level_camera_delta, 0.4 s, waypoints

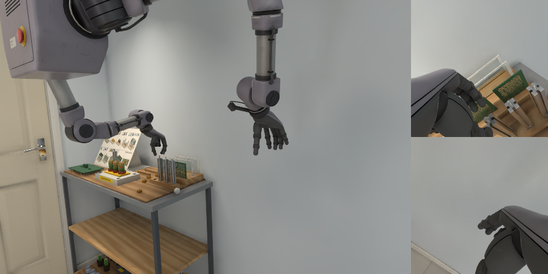R 195 173 869, 0 100 0, 65 0 76, 96, tips 15 -12 123, 26 105 124, 5 106 125, -16 106 122, -40 102 103. L -257 269 1353, 0 100 0, -66 0 -75, 33, tips 15 -23 124, 23 -71 126, 5 -71 126, -11 -40 66, -27 -38 60. Base. Camera 453, -1 14 99, 100 4 0

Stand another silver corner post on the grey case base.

R500500500 L502563502500500500499t500500500i500501500m500500500r500500500l500500499 B500500500
